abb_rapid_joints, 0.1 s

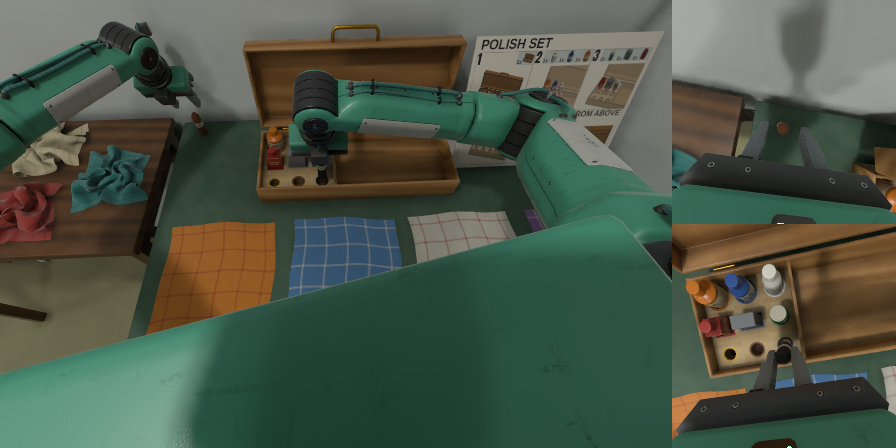R joints 64 31 -76 113 55 -99 88, 543 -96 897, 26 -6 -97, -22 -98 0, 21. L joints 80 28 -89 64 72 -60 29, 825 197 894, 41 -9 -91, -20 -98 0, 45. Torso joints 637. Base. Head -15 62. Camera 119 -16 1408, 45 -12 -89, -26 -97 0
T_ROB_R: MoveAbsJ [64.5,30.9,-75.5,113.3,54.5,-98.9,88.1], vmax, fine, tool0;
T_ROB_R: g_MoveTo 20.8;
T_ROB_L: MoveAbsJ [80.3,27.6,-89.4,63.9,72.3,-60.3,28.6], vmax, fine, tool0;
T_ROB_L: g_MoveTo 45.3;
Set_torso [637.1];
Set_base [0.0,0.0,0.0];
Set_head [-15.1,62.0];

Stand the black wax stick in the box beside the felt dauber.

T_ROB_R: MoveAbsJ [64.0,30.8,-75.8,113.0,54.0,-98.4,88.0], vmax, fine, tool0;
T_ROB_R: g_MoveTo 0.3;
